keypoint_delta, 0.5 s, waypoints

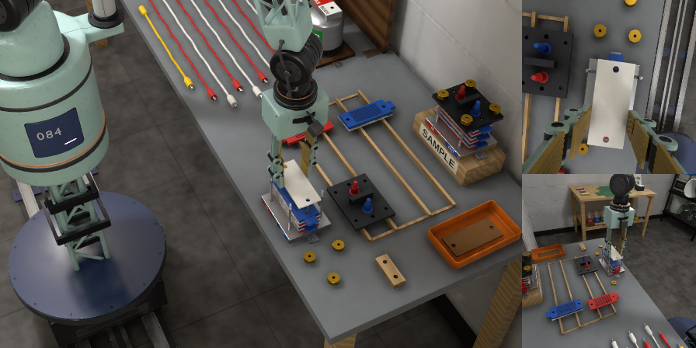R 62 1294 1136, 0 100 1, -90 1 -44, 56. Base. Camera 1428, -1 75 66, 100 1 0

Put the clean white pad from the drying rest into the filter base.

R501505502495500496503500499 B500500500
